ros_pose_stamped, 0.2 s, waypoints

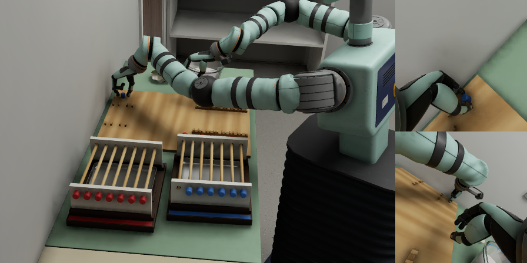R 553 112 93, 18 22 -96, 94 25 24, 14, tips 13 26 105, 20 53 105, 6 53 105. L 743 238 26, 0 -1 -100, -86 -51 0, 12, tips 13 -22 105, 13 -57 106, 6 -37 62. Base. Camera -315 1404 890, 45 -71 -54, -82 -56 4
right_pose: {position: {x: 0.5534, y: 0.1123, z: 0.0928}, orientation: {x: 0.594, y: 0.791, z: 0.144, w: 0.007}}
right_gripper: {position: 0.0143}
right_thumb: {thumb_x: 0.0127, thumb_y: 0.0257, thumb_z: 0.1047}
right_index: {index_x: 0.0202, index_y: 0.0527, index_z: 0.1055}
right_middle: {middle_x: 0.0057, middle_y: 0.0526, middle_z: 0.1049}
left_pose: {position: {x: 0.7428, y: 0.2377, z: 0.0261}, orientation: {x: 0.868, y: -0.497, z: 0.001, w: 0.003}}
left_gripper: {position: 0.0117}
left_thumb: {thumb_x: 0.0126, thumb_y: -0.0224, thumb_z: 0.1046}
left_index: {index_x: 0.0129, index_y: -0.0565, index_z: 0.1056}
left_middle: {middle_x: 0.0057, middle_y: -0.0368, middle_z: 0.0618}
base: {forward: 0.0000, left: 0.0000, turn_left: 0.000}

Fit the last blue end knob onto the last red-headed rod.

right_pose: {position: {x: 0.5534, y: 0.1130, z: 0.0931}, orientation: {x: 0.594, y: 0.792, z: 0.143, w: 0.007}}
right_gripper: {position: 0.0148}
right_index: {index_x: 0.0208, index_y: 0.0529, index_z: 0.1051}
right_middle: {middle_x: 0.0057, middle_y: 0.0527, middle_z: 0.1049}
left_pose: {position: {x: 0.7428, y: 0.2378, z: 0.0262}, orientation: {x: 0.864, y: -0.503, z: 0.003, w: 0.000}}
left_gripper: {position: 0.0051}
left_thumb: {thumb_x: 0.0125, thumb_y: -0.0273, thumb_z: 0.1046}
left_index: {index_x: 0.0129, index_y: -0.0507, index_z: 0.1056}
left_middle: {middle_x: 0.0056, middle_y: -0.0366, middle_z: 0.0621}
base: {forward: 0.0001, left: -0.0001, turn_left: -0.001}
